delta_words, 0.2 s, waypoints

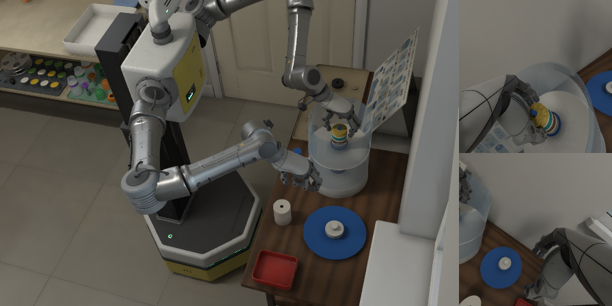R 37 1307 953, 0 100 0, 95 0 -32, 66, tips 12 10 134, 26 92 136, 7 91 135, -11 44 71. L 188 1376 1207, 1 100 0, -95 1 32, 57, tips 13 -15 134, 26 -88 135, 7 -87 135, -11 -44 71. Base. Camera 2382, -10 76 64, 99 13 0

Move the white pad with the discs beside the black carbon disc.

R right 7 up 21 near 10 tipaway 0 open 1t500500500i500500500m500500500r500500500 L down 24 tipaway 0 close 1i500500500m500500500r500500500 B500500500
